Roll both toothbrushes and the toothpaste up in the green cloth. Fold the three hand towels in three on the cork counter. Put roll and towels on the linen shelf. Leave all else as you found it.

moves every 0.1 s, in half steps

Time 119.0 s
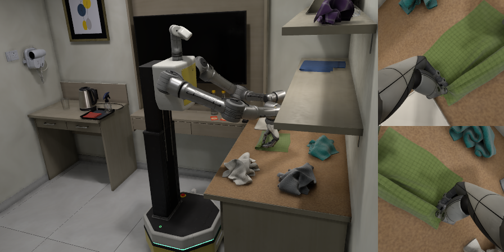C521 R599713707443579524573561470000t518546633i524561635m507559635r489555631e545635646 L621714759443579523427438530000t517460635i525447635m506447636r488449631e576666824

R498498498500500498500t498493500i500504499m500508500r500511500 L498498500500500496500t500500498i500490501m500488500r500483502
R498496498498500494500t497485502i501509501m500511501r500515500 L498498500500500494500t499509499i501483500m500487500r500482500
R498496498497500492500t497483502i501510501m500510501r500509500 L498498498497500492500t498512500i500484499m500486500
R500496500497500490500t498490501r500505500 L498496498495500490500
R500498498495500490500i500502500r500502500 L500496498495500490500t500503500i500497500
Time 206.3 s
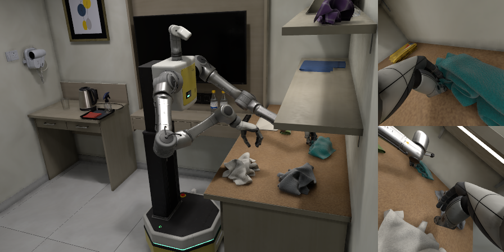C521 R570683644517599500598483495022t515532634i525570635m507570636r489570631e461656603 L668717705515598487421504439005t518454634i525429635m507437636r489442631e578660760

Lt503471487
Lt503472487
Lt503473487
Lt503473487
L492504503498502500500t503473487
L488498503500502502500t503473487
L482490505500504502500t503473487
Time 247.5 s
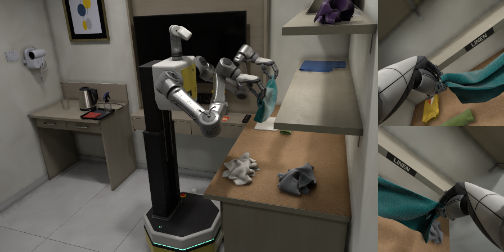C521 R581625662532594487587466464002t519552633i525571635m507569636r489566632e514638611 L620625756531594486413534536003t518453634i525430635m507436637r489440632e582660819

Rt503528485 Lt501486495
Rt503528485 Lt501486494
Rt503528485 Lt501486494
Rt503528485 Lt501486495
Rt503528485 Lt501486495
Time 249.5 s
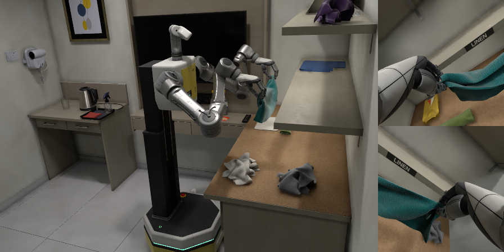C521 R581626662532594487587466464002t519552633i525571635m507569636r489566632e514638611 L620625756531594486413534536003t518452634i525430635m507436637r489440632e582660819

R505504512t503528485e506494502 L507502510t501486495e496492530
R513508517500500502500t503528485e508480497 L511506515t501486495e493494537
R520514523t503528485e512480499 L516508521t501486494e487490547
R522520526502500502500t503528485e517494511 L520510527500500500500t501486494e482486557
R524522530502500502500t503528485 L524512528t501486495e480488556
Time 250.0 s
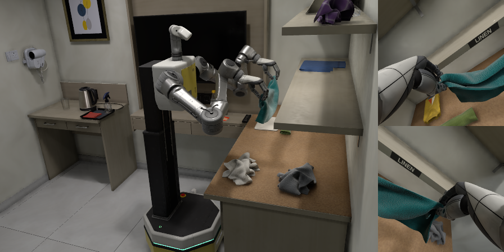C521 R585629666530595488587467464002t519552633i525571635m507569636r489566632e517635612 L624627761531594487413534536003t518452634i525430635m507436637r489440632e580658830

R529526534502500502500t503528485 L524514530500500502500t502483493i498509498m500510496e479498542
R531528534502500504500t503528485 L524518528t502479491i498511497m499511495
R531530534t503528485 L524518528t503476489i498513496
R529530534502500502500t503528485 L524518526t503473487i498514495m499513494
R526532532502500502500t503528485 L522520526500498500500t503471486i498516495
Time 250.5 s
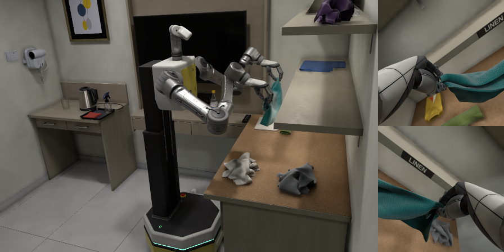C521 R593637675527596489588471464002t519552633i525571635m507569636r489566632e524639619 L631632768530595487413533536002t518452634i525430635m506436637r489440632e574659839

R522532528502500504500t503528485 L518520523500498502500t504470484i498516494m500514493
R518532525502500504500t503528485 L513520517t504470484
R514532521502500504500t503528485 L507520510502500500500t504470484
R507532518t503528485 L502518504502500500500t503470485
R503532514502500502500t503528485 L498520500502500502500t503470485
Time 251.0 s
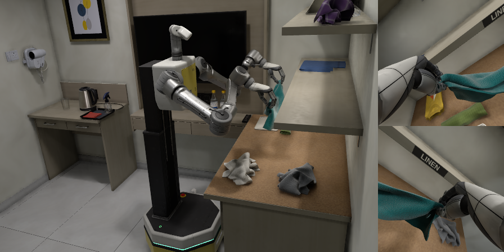C521 R598646681524597490589474463002t519552633i525571634m507569636r489566632e527643625 L634638772529595488412531536001t518451634i524430635m507436637r489440632e570662842

R501532512502500504500t503528485e498512506 L494522500502500504500t502477490i499512497m499512495
R501534510t503528485 L492524501502500504500t501485494i499507498m499509496
R499536510502500504500t503528485 L492526501500500504500t501487495
R495540510502500504500t503528485 L490530501500500506500t501487495
R495540512502500504500t503528485 L488530503502500506500t501486495
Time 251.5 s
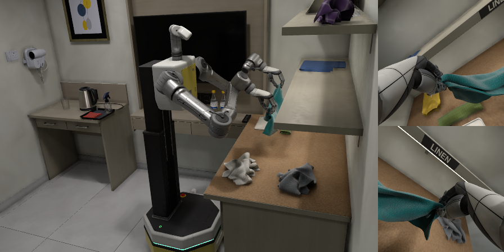C521 R599655685520598492590478463002t519552633i525571634m507569636r489566632e526647627 L633645773525596489411527537003t518452634i524429635m507436637r489440632e567665842

R493540511502500504500t503528485 L488530503504500506500t501486494
R493540509502502504500t503528485 L486532503502500506500t501486494
R490540507502502504500t503528485 L486530503502500506500t501486494
R490538507502500504500t503528485e490514501 L486528503502500504500t501486494
R488538505502500504500t503528485 L486528503502500504500t501486494
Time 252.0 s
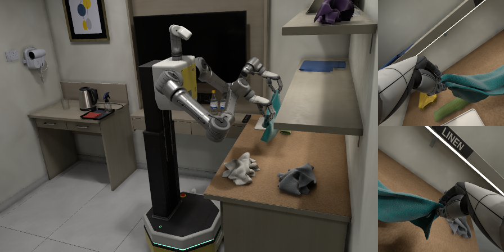C521 R597665687517598493591482462002t519552633i525571634m507569636r489566632e524653629 L631653774520598491410522537003t518452634i524430635m507437637r489440632e562668844

R484536503502500504500t503528485 L482528501502502506500t501486494
R478536506502500504500t503528485 L478528502502504506500t501486494
R475538508t503528485 L474526500502504506500t501486495
R471538510500500504500t503528485 L470526498502506504500t501486495
R467538513502500504500t503528485 L468526496502508504500t501485495
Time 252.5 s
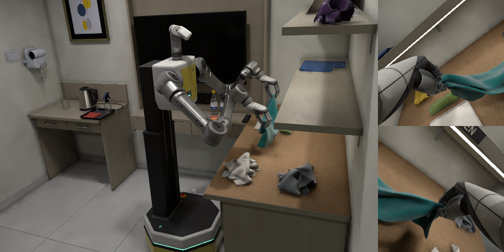C521 R592676689514599494591485462002t519552633i524571634m507569636r489566632e519659629 L625661774515599493410517541003t518452634i524430635m507437637r489440632e557671846

R463538515502500504500t503528485 L466526497502508506500t501486494i500507498
R461538513t503528485e480522501 L464526495502510506500t501486494
R461536513500500504500t503528485 L461526493502510504500t501486494
R461536513502500504500t503528485 L461528493502510504500t501486495
R461534515502500504500t503528485 L463528491502510506500t501486495
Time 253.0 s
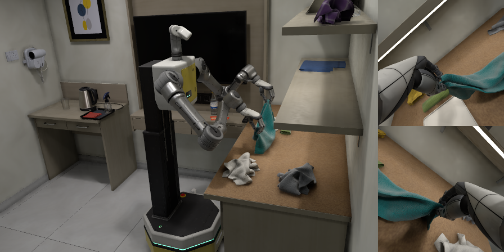C521 R583686693511599496592488462002t519552633i524571634m507569636r489566632e514665630 L616669773511599494413513548003t518452634i525430635m507437637r489440632e550674849

R463532515502500504500t503528485 L465528491502510506500t501486495
R465530513502500506500t503528485 L469528490502508506500t501486494
R467530511t503529485 L471530490502506504500t501486494
R469528510500500504500t503529485e484514503 L473532486502506504500t501486494e479522486
R467528513502500506500t503529485e486512503 L473536482502506504500t501486495e476530478
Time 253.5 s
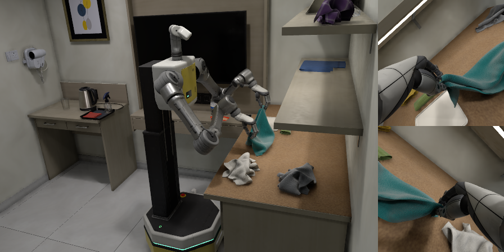C521 R574694697507600497592492462002t519551634i524571634m507568635r489566632e509671632 L608677771506600495416508554003t518452634i525430635m507437637r489440632e545677849

R467526513502500506500t503529485 L472540480504506506500t501486495e481526481
R467528513502500506500t503529485 L470544478504506506500t501486495e481520487
R469526510502500506500t503529485 L472544480504506504500t501484494i499508498e479518490
R469526510502500506500t503529485 L472542480502506504500t501486495
R471522510t503529485 L476538480502506504500t501486494
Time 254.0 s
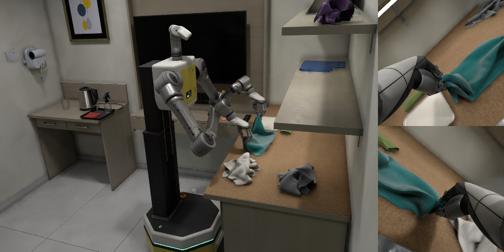C521 R567701700503600499593497462002t519552634i524571634m507568635r489566632e504675633 L602688766503600498419503558002t518452634i524429635m507437637r489440632e539683845

R475518508502500504500t503529485 L479534482502504504500t501486494
R480514505t503529485 L483526485502504502500t501486494i500508498
R486510503t503529485 L487518489t501486495
R490506503500500502500t503529485 L491510493500502502500t501486495
Rt503529485 Lt501486495
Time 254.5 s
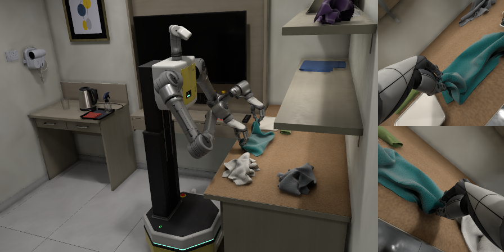C521 R562705702500600500593500462002t519552634i524571634m507568635r489566632e502677634 L598695763500600500421500561002t518452634i525430635m507437637r489440632e536685844

Rt503529485 L498498500500500500500t501486494
Rt503529485 Lt501486494
Rt503529485 Lt501486494
Rt503529485 Lt501486495
R498500500t503529485 L498500498t501486495
R500502502t503529485 L498506496t501486495
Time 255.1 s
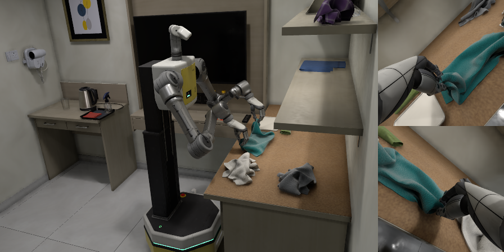C521 R562706702500600500593500462002t519552634i524571634m507568635r489566632e502677634 L598695762500600500421500561002t518452634i525430635m507437637r489440632e536685844

R500506504t503529485 L496514494t501486494
R500512506t503529485 L496520494t501486494
R500514506t503529485 L493524492t501486494
R501516508t503529485 L493528490t501486495
R500514506t503529485 L493526492t501486495
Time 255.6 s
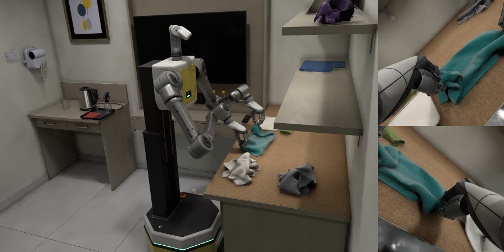C521 R563709703500600500593500462002t519552634i524571634m507568635r489566632e501678636 L597701761500600500421500561003t518452634i525430635m507437636r489440632e533687843

R498510504t503529485 L496518494t501486495
R498504502t503529485 L498510496t501486494
Rt503529485 Lt501486494
R498500500t503529485 Lt501486494
Rt503529485 Lt501486495
Rt503529485 Lt501486495
Rt502524487i499488496m499491496r500501500 Lt501489496i499506499m500505498r500499500
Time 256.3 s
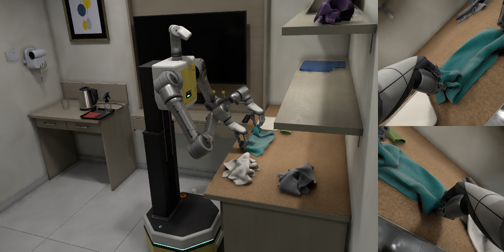C521 R563710704500600500593500462002t519551634i524571634m507568635r489566632e501679636 L597704760500600500421500561002t518452634i525430635m507437637r489440632e531688842

Rt499503496i500496499m500499498r500507500 Lt498504499i500499500m500496499r500490500
Rt496479501i500505501m500508500r500512500 Lt496521500i500492500m500485499r500486500
Rt496473501i500509502m500511501r500512500 Lt496523500i500490500m500487498r500483500
Rt495472500i500510501m500511501 Lt496522499i500491500m500487499
Rt498486499i500505500m500505500 Lt498511500i500496500r500493500
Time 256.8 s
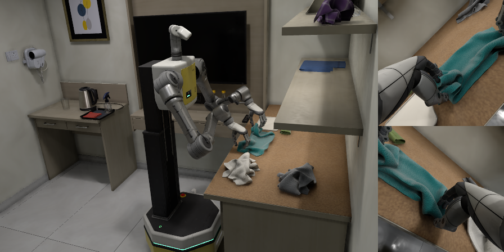C521 R563710704500600500593500462041t514522634i525580636m506580636r489580632e501679636 L597704760500600500421500561042t514478634i525419635m507420635r489420632e531688842

Rt499496500i500501500m500501500 Lt499504500
hold
hold
Rt500501500
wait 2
Le515486515
L498498498e539458543
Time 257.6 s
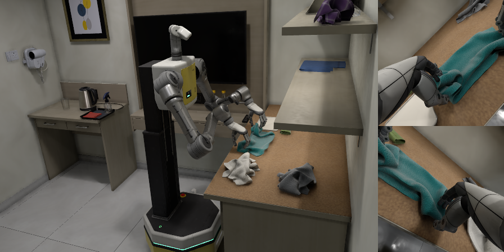C521 R563710704500600500593500462042t514521634i525580636m506580636r489580632e501679636 L597704760500600500421500561045t514480634i525419635m507418635r489418632e532687843

Le559432562
Le565420565
Le564416557
Le564414547
Le563412537
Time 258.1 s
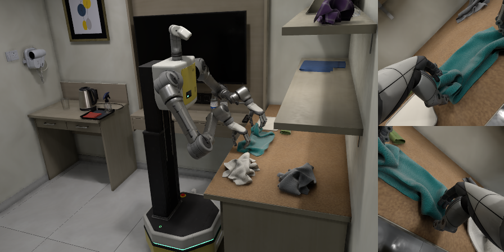C521 R563710704500600500593500462042t514521634i525580636m506580636r489580632e501679636 L597704760500600500421500561045t514480634i525419635m507418635r489418632e548668858

Le560414530
Le558414522
Le555416514
Le553420506
Le550424500
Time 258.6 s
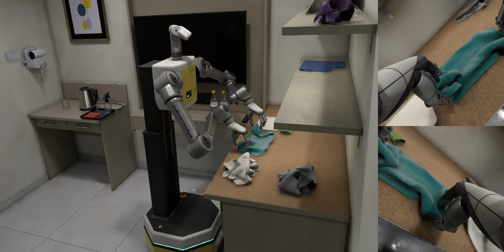C521 R563710704500600500593500462042t514521634i525580636m506580636r489580632e501679636 L597704760500600500421500561045t514480634i525419635m507418635r489418632e562646863

R498496498 L498496500e544430497
R500490496500498500500 L498490500e526454498
R500484494500496500500 L498484500e512474499
R499472490500490500500 L498474502
R501464486500486498500e512472469 L498464502
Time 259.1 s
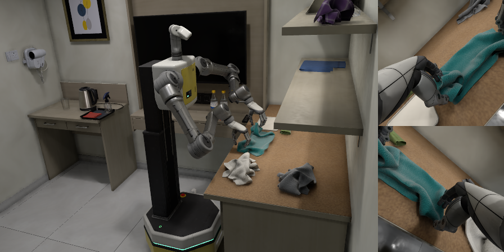C521 R563707703500600500594500465042t514521634i525580636m506580636r489580632e502677635 L597701761500600500421500561045t514480634i525419635m507418635r489418632e568635863

R503458484500482498500 L498458504
R505458482500482500500 L500456504
R505460482502480500500 L500452506
R507468481502478500500 L500454506
R509480481500478500500 L501458508
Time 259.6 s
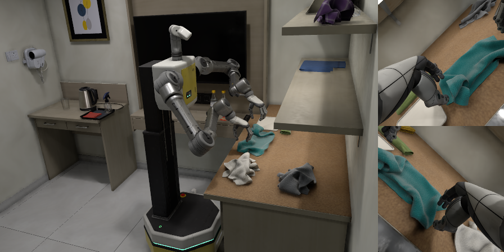C521 R565698699500600500598500482042t514521634i525580636m506580636r489580632e503669625 L598690762500600499421500561045t514480634i525419635m507418635r489418632e569627866

R511492483500478500500 L503464508500502498500e506450506
R517502483500476500500 L503466510500506496500e518396503
R523508480500474500500e492480479 L505464518498508496500e516362499
R526514478502470500500e489460463 L508462525496510496500e495378508
R528518478502468500500 L506462528494512494500e472422522
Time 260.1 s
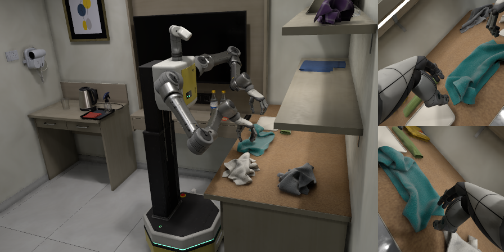C521 R570699695499600500600501505042t514521634i525580636m506580636r489580632e501662617 L600682766503600498424503565045t514480634i525419635m507418635r489418632e570603867

R532516476502466498500 L506464530491514493500e460448527
R534520477500466498500 L506468532491516493500
R534520477500468500500 L508468529491518493500
R533518480502472500500 L510470527493516492500
R529516480502476498500 L508476523494514494500
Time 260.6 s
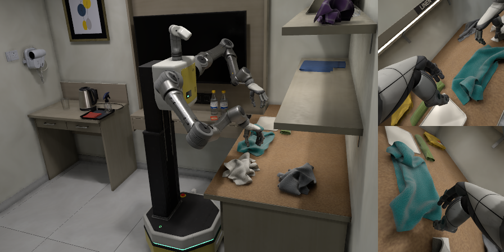C521 R579704689499600500594501533042t514521634i525580636m506580636r489580632e501651610 L603673773509599490434513574045t514480634i525419635m507418635r489418632e558591874

R523514482502478498500 L505482520494512496500
R515510489500484500500 L503486516496508496500
R510506493500490500500 L501490510498504496500
L498494504498502498500
hold
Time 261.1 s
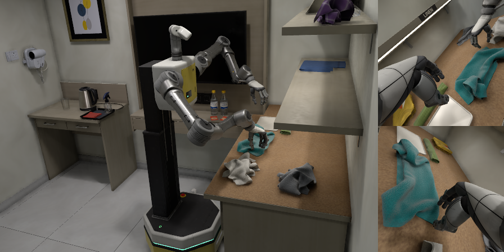C521 R584707686500600500589500545042t514521634i525580636m506580636r489580632e503647609 L604670777511598486440518578045t514480634i525419635m507418635r489418632e553587877

hold
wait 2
R498502500
R496506500
R496510500
R496514500
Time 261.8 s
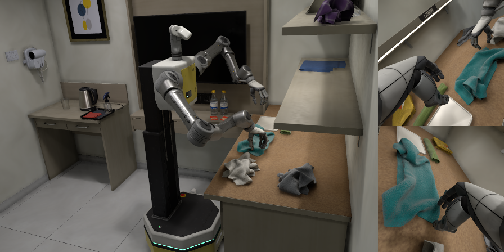C521 R584708687500600500589500545042t514521634i525580636m506580636r489580632e502649609 L604670777511598486440518578045t514480634i525419635m507418635r489418632e553587877

R498518500500498500500
R498522500
R498522500
R496522502
R496520502500498498500
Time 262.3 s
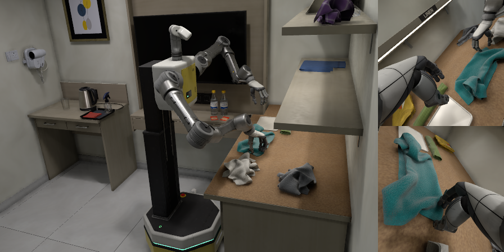C521 R584713687499600500589501545042t514521634i525580636m506580636r489580632e502652611 L604670777511598486440518578045t514480634i525419635m507418635r489418632e553587877

R496516500
R498512500
R498508500
hold
hold
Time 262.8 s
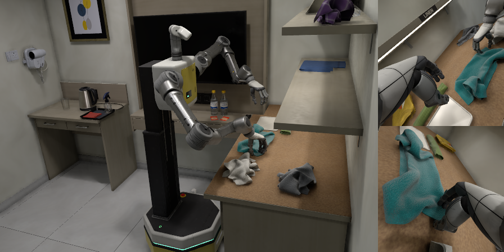C521 R584716687500600500589500546042t514521634i525579636m506580635r489580632e501654612 L604670777511598486440518578045t514480634i525419635m507418635r489418632e553587877

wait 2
R496502498
R496504498
hold
R498504500
R498504500500500502500
Ri501500500
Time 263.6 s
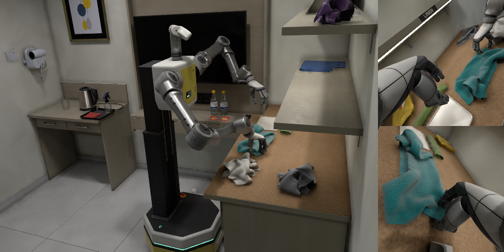C521 R584717687500600500589500546041t514521634i525579636m506579635r489580632e501654612 L604670777511598486440518578045t514480634i525419635m507418635r489418632e553587877

hold
hold
R496504498i501501500
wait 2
Rt500502500i500499500m500499500r500497500
Rt501505500i500495500m500495500r500494500
Rt501505500r500494500
Rt501505500i500495500m500495500r500494500
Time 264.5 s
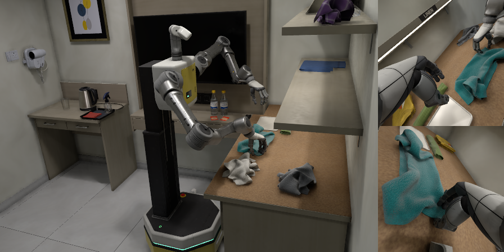C521 R584717688500600500589499546035t515526634i525577636m507577635r489574632e501654612 L604670777511598486440518578045t514480634i525419635m507418635r489418632e553587877

R496506498t501504500i500495500m500495500r500494500
Rt501504500i500494500m500495500r500494500
Rt501504500i500494500m500494500r500494499
R494504496t501504500i500493500m500494500r500494499
Rt501504500i499492499m500494499r500494500
